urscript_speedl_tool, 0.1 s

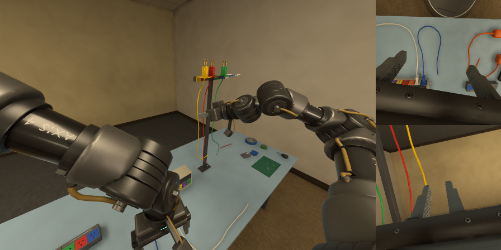R 75 212 551, -58 36 73, -78 3 -63, 27. L -62 426 168, 0 100 0, -90 0 -43, 110. Base. Head -25 26. Camera 756, 0 44 90, 100 0 0

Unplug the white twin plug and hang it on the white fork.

speedl(in_tool([0.186, 0.133, 0.103, -0.02, 0.60, -0.08]), a=5) # right
rq_move(193) # right
speedl(in_tool([0.000, 0.000, 0.000, 0.00, 0.00, 0.00]), a=5) # left
rq_move(0) # left
set_base([0.000, 0.000, 0.00])
set_head([0.00, 0.00])
